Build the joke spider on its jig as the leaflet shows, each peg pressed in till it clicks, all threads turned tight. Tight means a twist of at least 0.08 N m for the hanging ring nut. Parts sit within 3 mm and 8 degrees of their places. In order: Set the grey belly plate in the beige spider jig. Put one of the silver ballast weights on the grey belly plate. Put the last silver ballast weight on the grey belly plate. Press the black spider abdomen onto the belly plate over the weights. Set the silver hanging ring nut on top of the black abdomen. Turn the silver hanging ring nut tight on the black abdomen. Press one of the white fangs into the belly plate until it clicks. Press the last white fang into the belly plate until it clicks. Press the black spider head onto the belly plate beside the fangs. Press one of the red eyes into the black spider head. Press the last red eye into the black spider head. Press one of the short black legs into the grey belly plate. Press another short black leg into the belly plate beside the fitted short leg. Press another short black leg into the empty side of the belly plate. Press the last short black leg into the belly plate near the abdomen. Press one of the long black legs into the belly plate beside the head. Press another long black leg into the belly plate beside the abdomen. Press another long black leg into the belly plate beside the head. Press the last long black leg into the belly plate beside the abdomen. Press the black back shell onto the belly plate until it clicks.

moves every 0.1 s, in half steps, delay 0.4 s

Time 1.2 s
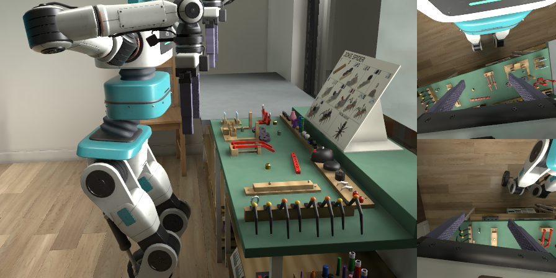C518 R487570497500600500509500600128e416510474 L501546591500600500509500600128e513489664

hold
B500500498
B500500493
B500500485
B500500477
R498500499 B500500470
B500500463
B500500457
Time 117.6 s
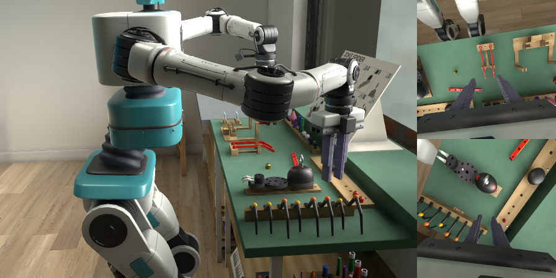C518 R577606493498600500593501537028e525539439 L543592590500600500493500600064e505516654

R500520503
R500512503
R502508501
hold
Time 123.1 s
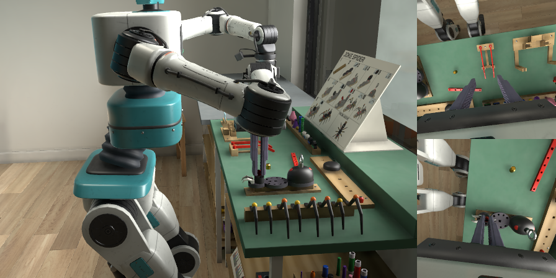C518 R530610514500600500600500507010e523546439 L543592590500600500493500600064e505516654

R501502498
hold
hold
hold
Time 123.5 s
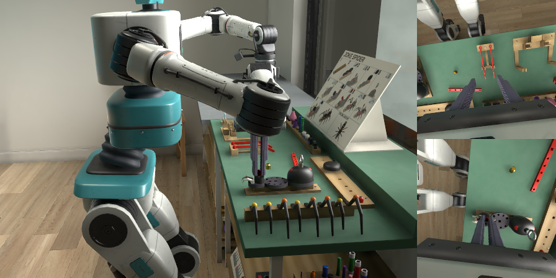C518 R530610514500600501600500507010e523546439 L543592590500600500493500600064e505516654

hold
hold
R500500500
hold
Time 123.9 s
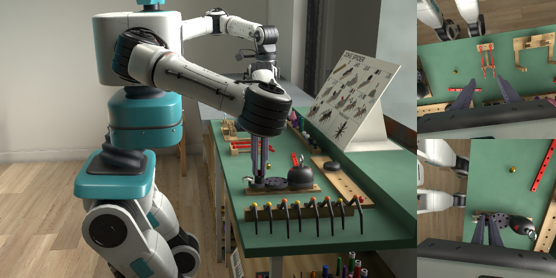C518 R530610514500600501600500507010e523546439 L543592590500600500493500600064e505516654

hold
hold
R500500500500500500511
hold
hold
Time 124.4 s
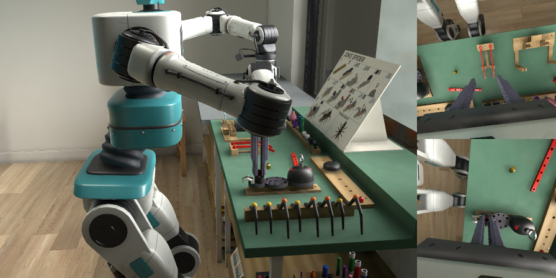C518 R530610514500600500600500507010e523546439 L543592590500600500493500600064e505516654

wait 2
R500490500
R500478497
R501468498498502499500
R505464496498502499503
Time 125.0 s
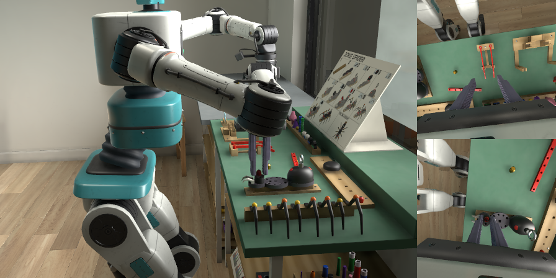C518 R530610514500600501600500507021e523546439 L543592590500600500493500600064e505516654

R525476486
R550492469499500502507
R578500453
R602500445
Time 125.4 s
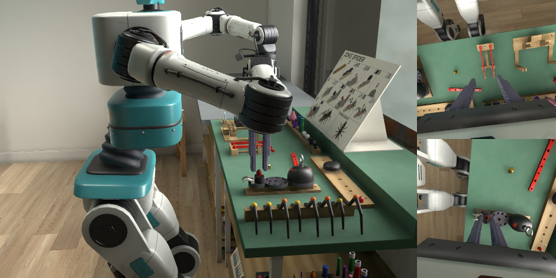C518 R530606514500600500600500506021e524544439 L543592590500600500493500600064e505516654

R613500443
R614500445
R618500450
R619500458
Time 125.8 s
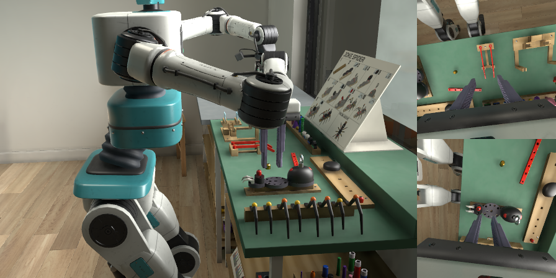C518 R541603507500600499600500506028e522541435 L543592590500600500493500600064e505516654

R620506464
R614514469
R584526480
R553532489
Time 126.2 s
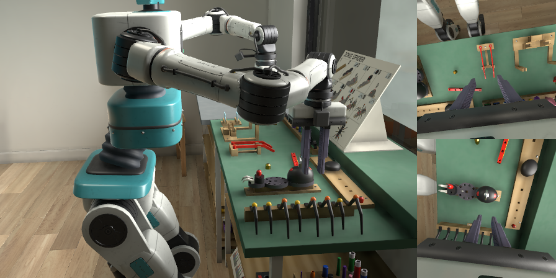C518 R565603495499600500600501506028e522539435 L543592590500600500493500600064e505516654

R525534496
R509532501
R502526501
R500516500
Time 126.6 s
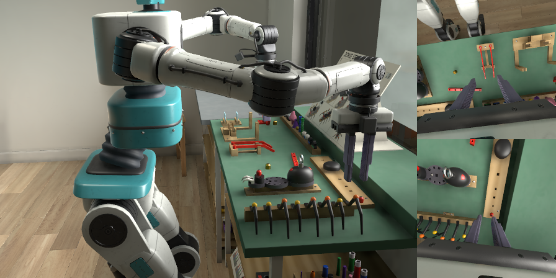C518 R590607488499600500600501506028e529539446 L543592590500600500493500600064e505516654

R500510500
hold
hold
hold
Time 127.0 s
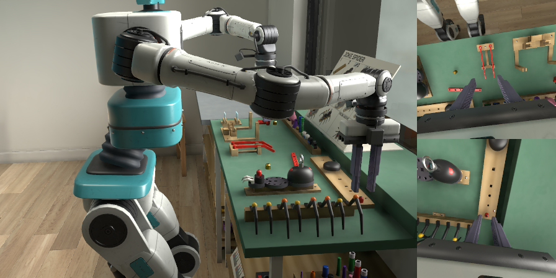C518 R592612488500600499600501506028e529541447 L543592590500600500493500600064e505516654

R499508502
R498516503
R499524504501498498500
R500528503
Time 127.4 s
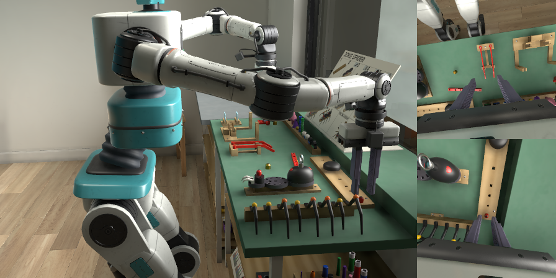C518 R592614488500600499600500506028e529541447 L543592590500600500493500600064e505516654

R500520500
R500508500500500500472
R500502500
hold
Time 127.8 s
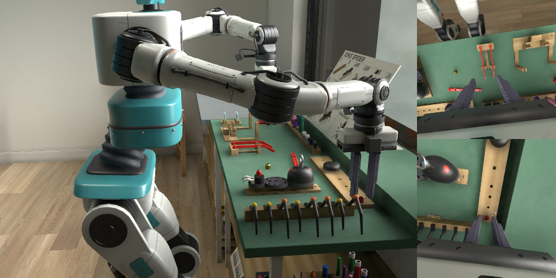C518 R591618489500600500600500507028e529543448 L543592590500600500493500600064e505516654

hold
hold
hold
R500498500
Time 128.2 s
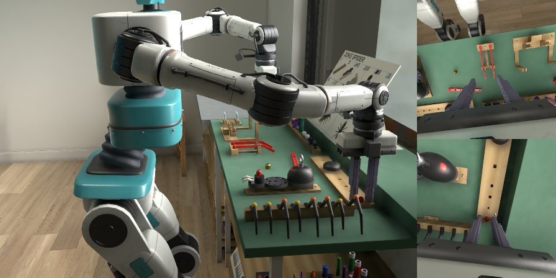C518 R591619489501600500600500507028e528544448 L543592590500600500493500600064e505516654

R500486500
R499470502
R493444503
R482424504
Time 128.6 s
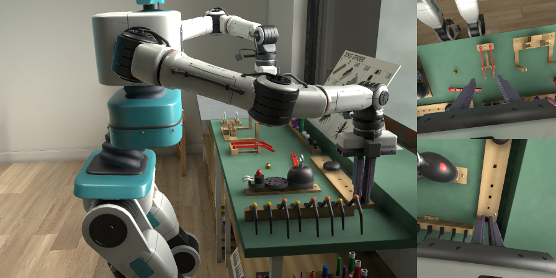C518 R591619489501600500600500507011e528544448 L543592590500600500493500600064e505516654

R451434516
R417460529
R395482535500500503500
R383496539
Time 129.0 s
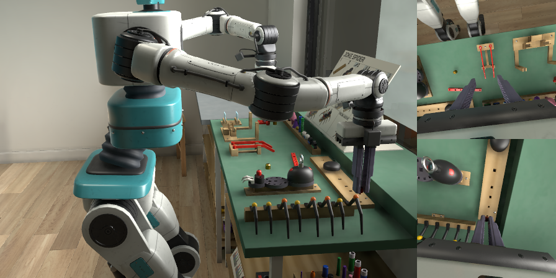C518 R590610489501600500600499507010e528541446 L543592590500600500493500600064e505516654

R376502541
R375502543
R375502543
R379504541
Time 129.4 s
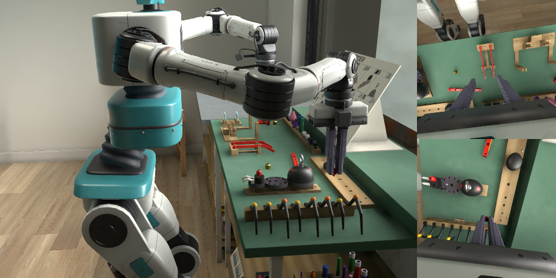C518 R572602495501600500600499507010e525538438 L543592590500600500493500600064e505516654

R395506535
R417510529
R450514518
R480516508
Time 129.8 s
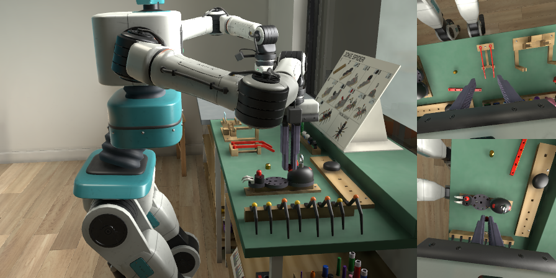C518 R545602504501600500600499507010e521541433 L543592590500600500493500600064e505516654

R495514504
R499512502
R500508500
R501506498
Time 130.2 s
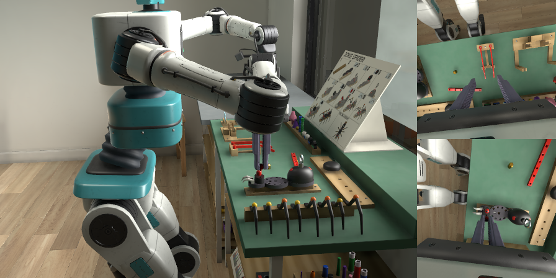C518 R530604509500600500600500507010e521544435 L543592590500600500493500600064e505516654

hold
hold
hold
R500502500
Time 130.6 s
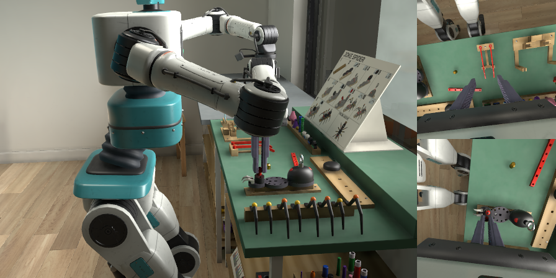C518 R530607510500600500600500507010e521545435 L543592590500600500493500600064e505516654

R500506500
R500510500
R500512500
R500512500
R500512500
R500512500
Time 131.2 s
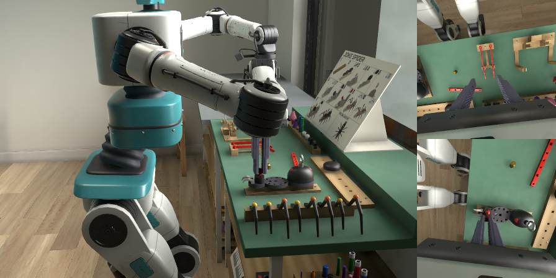C518 R530608509500600500600500507010e521545435 L543592590500600500493500600064e505516654

R500512500
R500516500
R500520500
R500526500
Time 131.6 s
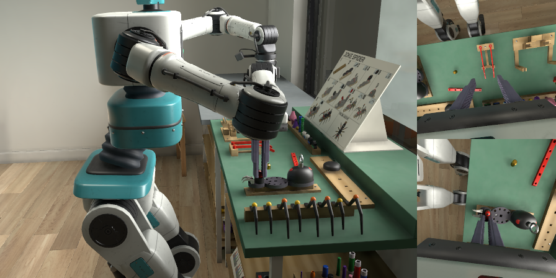C518 R530610509500600500600500507010e520546435 L543592590500600500493500600064e505516654

R500530500
R500534500
R502502501
hold
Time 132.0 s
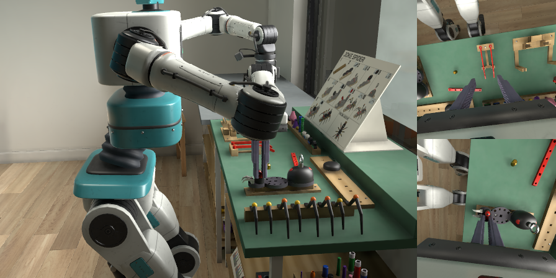C518 R530610509500600500600500507010e520547435 L543592590500600500493500600064e505516654

R502502501
hold
hold
hold
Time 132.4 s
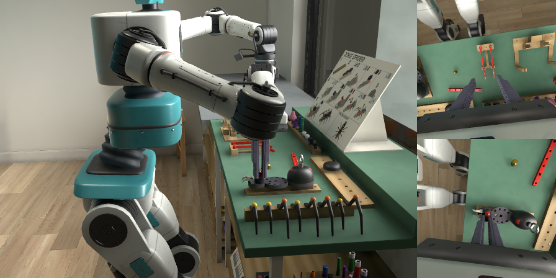C518 R530610509500600500600500507010e520547435 L543592590500600500493500600064e505516654

R500500500
hold
hold
hold
R500500500500500500511
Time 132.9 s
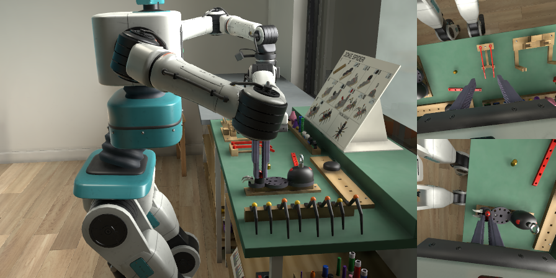C518 R530610509500600500600500507010e521547435 L543592590500600500493500600064e505516654

hold
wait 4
R500498500
R500488500
R500478500
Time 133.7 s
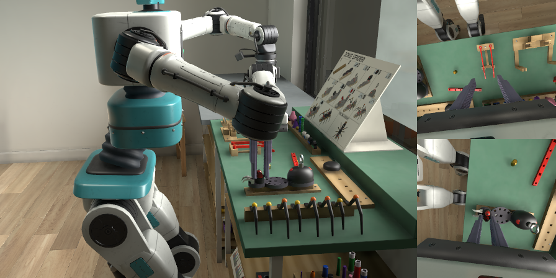C518 R530610509500600500600500507021e520547435 L543592590500600500493500600064e505516654

R500470500
R500470490
R500482466
R500494436
R498500404502500501500
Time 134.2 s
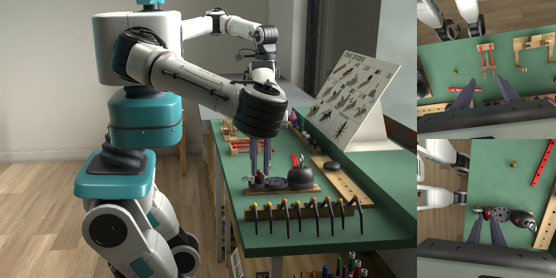C518 R530608509500600500600500507021e521546435 L543592590500600500493500600064e505516654

R499502383
R498502377
R496504393500500500500
R498506427
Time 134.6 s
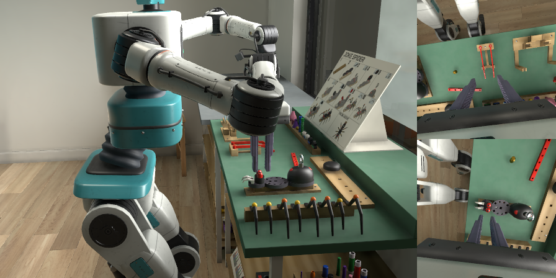C518 R530603502500600500600500507021e517542428 L543592590500600500493500600064e505516654

R499510460500500500500
R502512484
R502512494
R500508500
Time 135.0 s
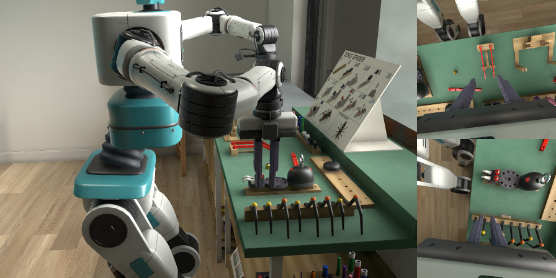C518 R530604475500600502600500507021e492536408 L543592590500600500493500600064e505516655

R499506502
hold
R500502500
hold
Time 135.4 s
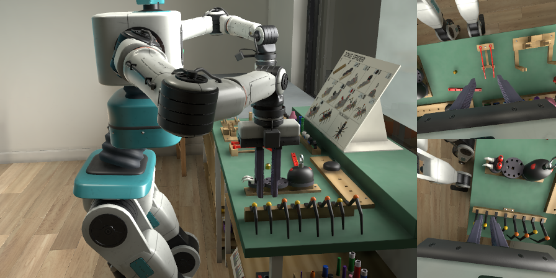C518 R530606472500600502600500507021e490535407 L543592590500600500493500600064e505516654

hold
R500506500
R502516501
R502528501
R500532500
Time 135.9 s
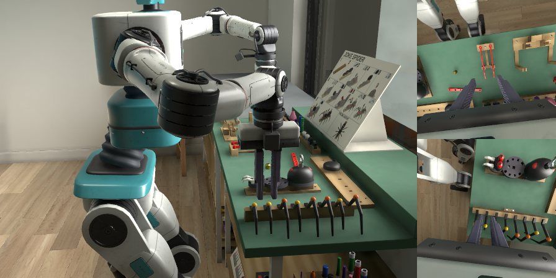C518 R530607472500600502600500507021e490536407 L543592590500600500493500600064e505516654

R500524500
R500510500500500500479
R500504500
hold
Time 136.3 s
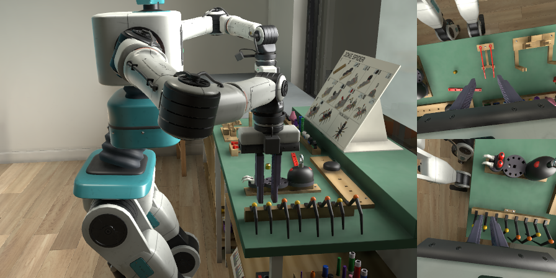C518 R530610472500600502600500507021e490537407 L543592590500600500493500600064e505516654

R500500500
hold
hold
R500498500
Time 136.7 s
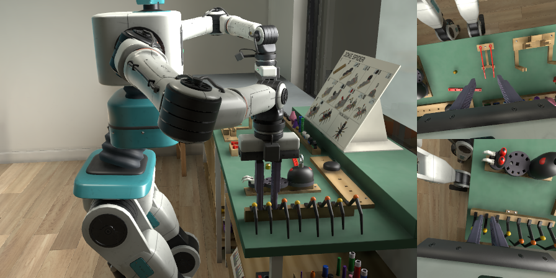C518 R530614472500600501600500507021e490538408 L543592590500600500493500600064e505516654

R500486500
R500472500
R500454503
R502444511500502500500
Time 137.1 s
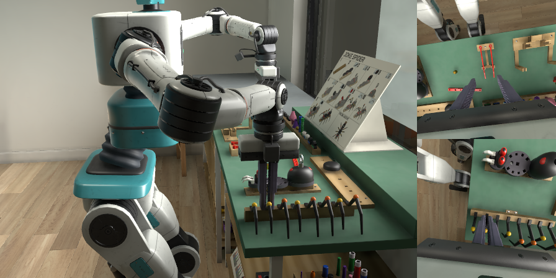C518 R530614472500600501600500507007e490538408 L543592590500600500493500600064e505516654

R505460541499510502500
R512482573499518502500e578514546
R524496599497524500500e599522567
R531500611498528499500e604524588
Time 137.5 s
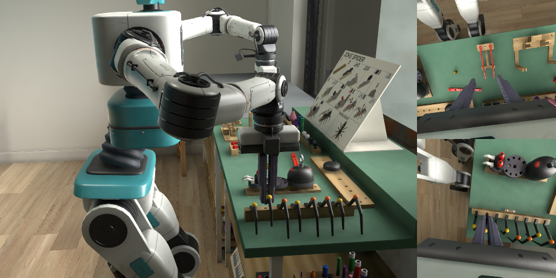C518 R530608472500600502600500507007e490536407 L543592590500600500493500600064e505516654

R534510603500526500500
R533516581501520498500
R520522547501512498500
R509526519
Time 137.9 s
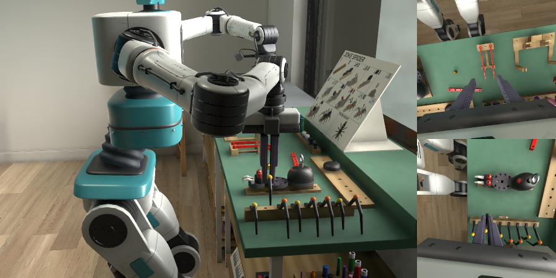C518 R533602486500600500600500495007e505539416 L543592590500600500493500600064e505516654

R502524504
R500518500
R500512500
R500508500
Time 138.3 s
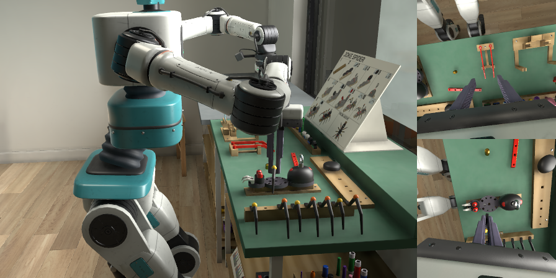C518 R539605504500600499598500480007e519543432 L543592590500600500493500600064e505516654

R500504500500502500500
hold
R500500500500500500500
hold
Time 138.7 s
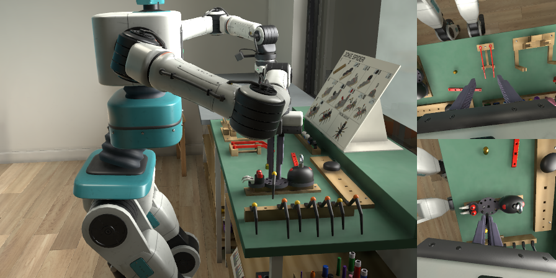C518 R539609504500600500598500479007e519545432 L543592590500600500493500600064e505516654

hold
R500502500
R500506500
R500510500
R498512499
R498512499
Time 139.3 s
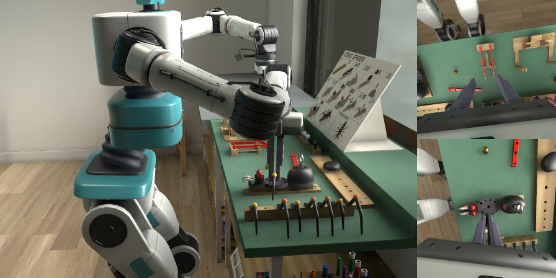C518 R539610505500600500598500479007e519546432 L543592590500600500493500600064e505516654

R500512500
R501512498
R500512500
R500516500
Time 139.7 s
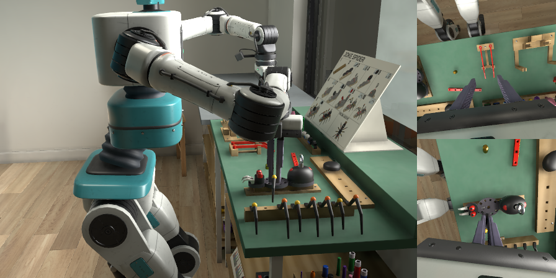C518 R539612504500600500598500479007e519546432 L543592590500600500493500600064e505516654

R500522500
R500526500
R500530500
R500534500
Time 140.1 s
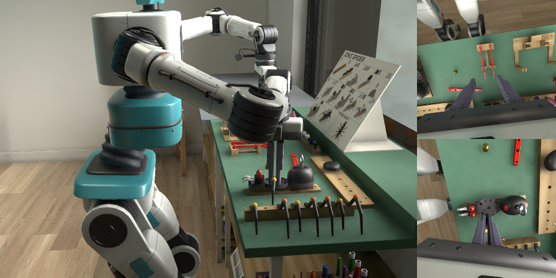C518 R539613504500600500598500479007e518547432 L543592590500600500493500600064e505516654

R503502500500500500500
R502502501
R502502501
hold
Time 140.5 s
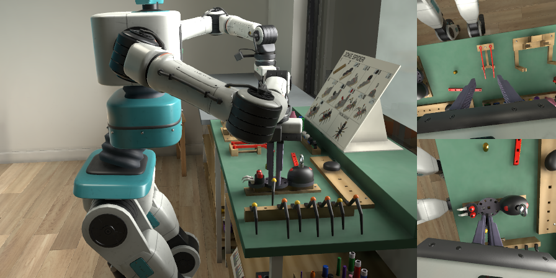C518 R539614504500600501598500479007e518547432 L543592590500600500493500600064e505516654

hold
hold
R500500500500500500500
hold
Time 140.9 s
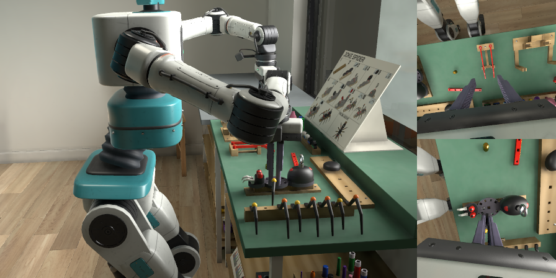C518 R539614504500600500598500479007e518547432 L543592590500600500493500600064e505516654

hold
hold
R500500500500500500510
R500500500500500500505
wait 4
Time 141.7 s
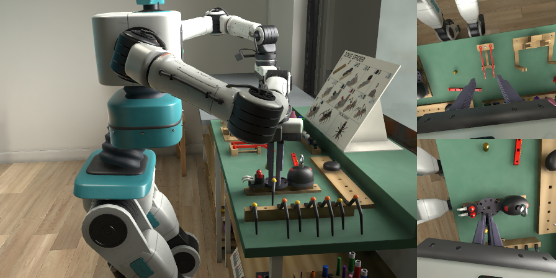C518 R539614504500600500598500479008e518547432 L543592590500600500493500600064e505516654

hold
R500492500
R500480500500502500500
R500462500
R500446500
R501454496500498500500
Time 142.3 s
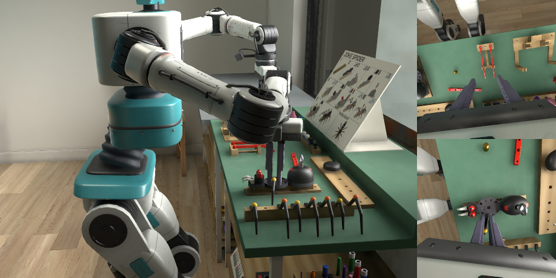C518 R539614504500600500598500479012e518547432 L543592590500600500493500600064e505516654

R504478488500496500508
R509494460500490500500
R518500424500482500510
R522502398500474500500
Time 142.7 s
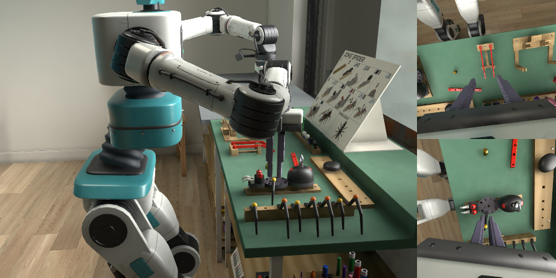C518 R539606504500600501598500478012e519544432 L543592590500600500493500600064e505516654

R525502387500470500500
R523504403500474500500
R517508429500482500500
R508512461500490500500
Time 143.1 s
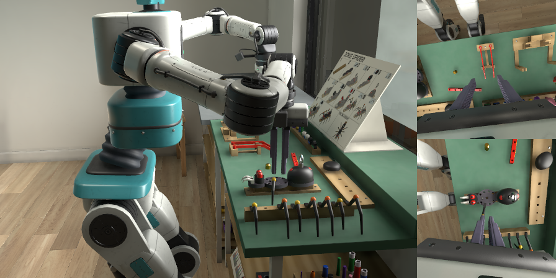C518 R542603492500600501599500489021e510540421 L543592590500600500493500600064e505516654

R502514487
R501514498
R500510500
R500506500
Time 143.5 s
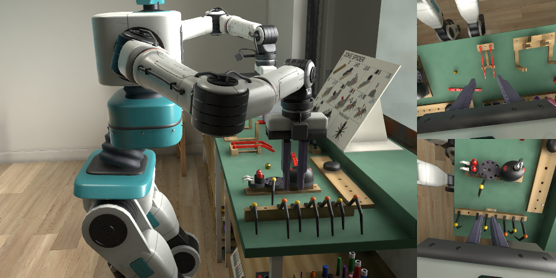C518 R546604473500600501600500505022e500538413 L543592590500600500493500600064e505516655

R500504500
hold
hold
R499508502500498500500
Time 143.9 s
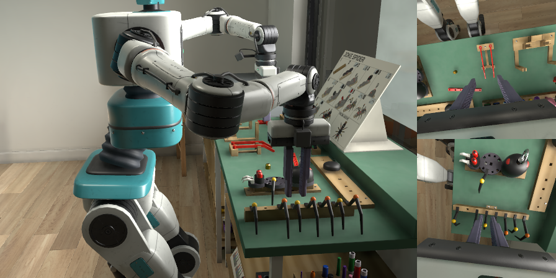C518 R546607473500600501600500506022e500538413 L543592590500600500493500600064e505516654

R499516502
R499528502500498500500
R499534502
R500524500
